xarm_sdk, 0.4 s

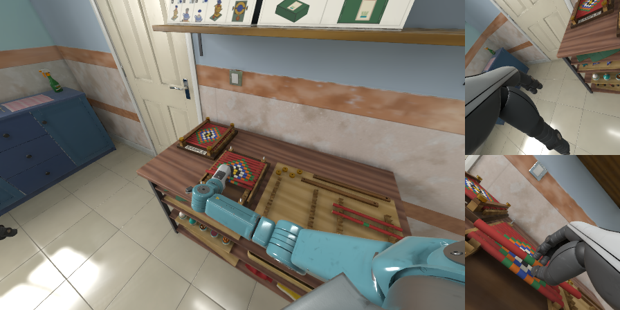R 582 -190 887, 36 -42 -83, 55 -62 56, 8, tips 14 35 124, 24 57 125, 6 59 125. L 367 337 1105, 0 0 -100, -100 0 0, 96, tips 15 12 123, 21 -106 124, 4 -106 125. Base. Head -22 41. Camera 127 -31 1432, 70 -28 -65, -37 -93 0
right.set_servo_cartesian([581.8, -189.7, 886.6, 146.2, 0.1, 41.2])
right.set_gripper_position(70)
right.move_thumb(14.2, 35.0, 123.7)
right.move_index(24.1, 57.1, 125.0)
right.move_middle(6.2, 58.8, 124.6)
left.set_servo_cartesian([366.7, 336.7, 1104.6, 180.0, 0.0, -90.0])
left.set_gripper_position(850)
left.move_thumb(15.1, 12.0, 123.1)
left.move_index(21.2, -105.7, 124.2)
left.move_middle(4.1, -106.2, 125.3)
base.move(0.0, 0.0, 0.0)
head.move(-21.7, 40.8)

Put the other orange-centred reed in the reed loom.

right.set_servo_cartesian([583.6, -186.9, 869.2, 146.2, 0.3, 41.1])
right.set_gripper_position(0)
right.move_thumb(18.1, 57.0, 114.5)
right.move_index(21.0, 45.0, 119.9)
right.move_middle(6.0, 50.2, 120.0)
left.set_servo_cartesian([366.6, 336.4, 1104.8, 180.0, 0.0, -90.0])
head.move(-21.6, 40.8)
